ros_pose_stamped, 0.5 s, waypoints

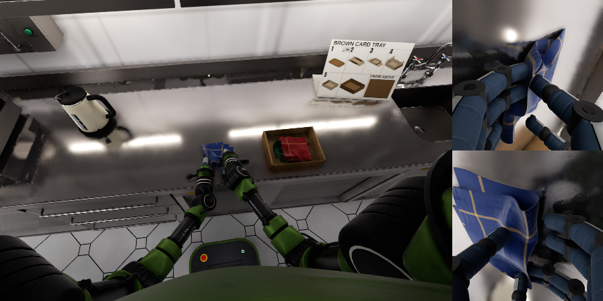R 516 -63 33, 40 13 -91, -92 6 -39, 34, tips 0 -26 145, 12 25 147, -12 25 146. L 524 11 35, 74 -16 -65, 66 2 75, 0, tips 0 9 147, 12 -7 149, -12 -7 148. Base. Camera 97 -10 917, 48 -7 -88, -15 -99 0
right_pose: {position: {x: 0.5162, y: -0.0634, z: 0.0329}, orientation: {x: -0.678, y: 0.703, z: -0.091, w: 0.193}}
right_gripper: {position: 0.0338}
right_thumb: {thumb_x: 0.0000, thumb_y: -0.0259, thumb_z: 0.1453}
right_index: {index_x: 0.0115, index_y: 0.0248, index_z: 0.1466}
right_middle: {middle_x: -0.0115, middle_y: 0.0252, middle_z: 0.1464}
left_pose: {position: {x: 0.5240, y: 0.0112, z: 0.0346}, orientation: {x: 0.658, y: 0.625, z: 0.238, w: 0.345}}
left_gripper: {position: 0.0000}
left_thumb: {thumb_x: 0.0000, thumb_y: 0.0094, thumb_z: 0.1474}
left_index: {index_x: 0.0115, index_y: -0.0074, index_z: 0.1487}
left_middle: {middle_x: -0.0115, middle_y: -0.0070, middle_z: 0.1477}
base: {forward: 0.0000, left: 0.0000, turn_left: 0.000}

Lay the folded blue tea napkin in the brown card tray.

right_pose: {position: {x: 0.5169, y: -0.0631, z: 0.0285}, orientation: {x: -0.680, y: 0.705, z: -0.084, w: 0.184}}
right_gripper: {position: 0.0337}
right_thumb: {thumb_x: 0.0000, thumb_y: -0.0254, thumb_z: 0.1451}
right_index: {index_x: 0.0115, index_y: 0.0248, index_z: 0.1465}
right_middle: {middle_x: -0.0115, middle_y: 0.0253, middle_z: 0.1463}
left_thumb: {thumb_x: 0.0000, thumb_y: -0.0071, thumb_z: 0.1401}
left_index: {index_x: 0.0115, index_y: 0.0069, index_z: 0.1424}
left_middle: {middle_x: -0.0115, middle_y: 0.0039, middle_z: 0.1431}
base: {forward: 0.0001, left: -0.0004, turn_left: 0.000}
